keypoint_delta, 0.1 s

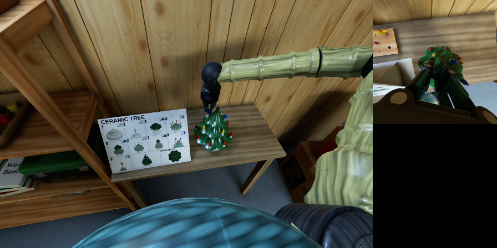R 114 585 618, 7 97 23, 96 0 -27, 11. Base. Head -19 49. Camera 845, 0 76 65, 100 0 0

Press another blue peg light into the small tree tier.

R500507499509501498489501504 B500500500 E501500
